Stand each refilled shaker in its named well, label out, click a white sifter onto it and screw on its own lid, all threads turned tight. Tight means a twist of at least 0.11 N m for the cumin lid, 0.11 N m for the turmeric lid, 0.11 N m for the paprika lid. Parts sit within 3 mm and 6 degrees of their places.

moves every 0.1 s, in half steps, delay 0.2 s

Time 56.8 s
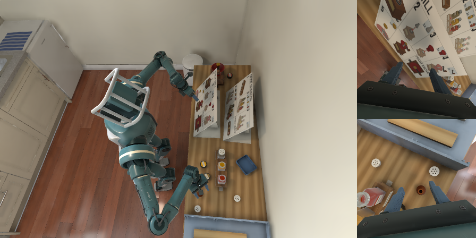C561 R506827290522590463413500450065e451758250 L500780436543590501556474421070e447754501

R478554451502534502500
R489544471502524502500
R496524490502512500500
R500508498
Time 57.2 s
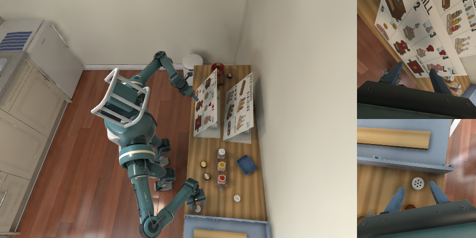C561 R500838277510591460403500475065e448756249 L500780436543590501556474421070e447754501

hold
hold
R502510498498500500500
R503520495496500501500
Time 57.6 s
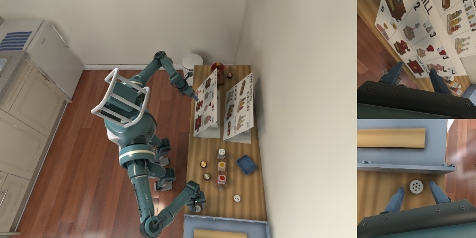C561 R500841276508592461402500481065e449757249 L500780436543590501556474421070e447754501

R503522495496500501500
R503520493
R503512495498500498500
hold
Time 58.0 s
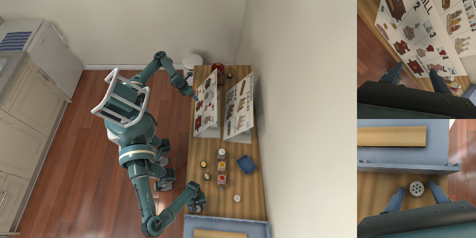C561 R501845274507591459402499481065e450760250 L500780436543590501556474421070e447754501

hold
R500500500500500500460
R500500500500500500460
R500500500500500500460
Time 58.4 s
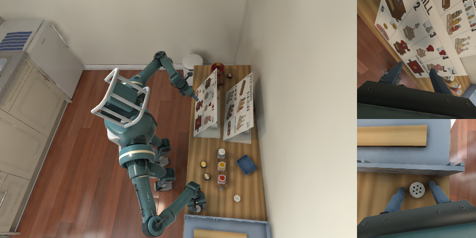C561 R501846274508590458402500481064e451760250 L500780436543590501556474421070e447754501

R500500500500500500460
R500500500500500500460
R500500500500500500462
hold
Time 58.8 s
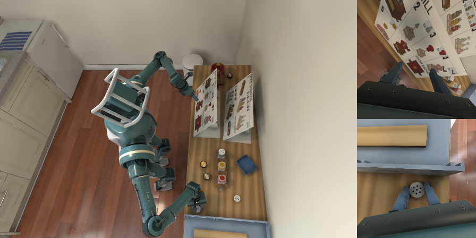C561 R501846274508590458402500481038e451760250 L500780436543590501556474421070e447754501

hold
R500476500500496500500
R503452506500490500500
R510432525500476500500
R520424547500460500500
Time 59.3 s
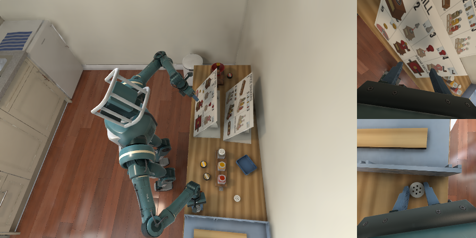C561 R501841275510590458403500478038e449758249 L500780436543590501556474421070e447754501

R529422562500452500500
R535426573500450500500
R542442582500450500500
R551456589500448500500e552528520
